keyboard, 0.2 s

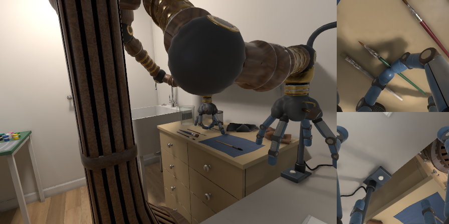R 381 247 515, 0 100 0, -50 0 87, 195, tips 0 -110 179, 109 0 179, 0 109 179, -110 0 179. L 242 336 1095, -1 100 0, -88 -1 -48, 0, tips 0 9 161, 133 0 168, 0 -10 161, -132 0 168. Base. Camera 494, -1 18 98, 100 7 0

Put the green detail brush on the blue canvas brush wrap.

L> r8 index -5 0 3 ring 4 0 2
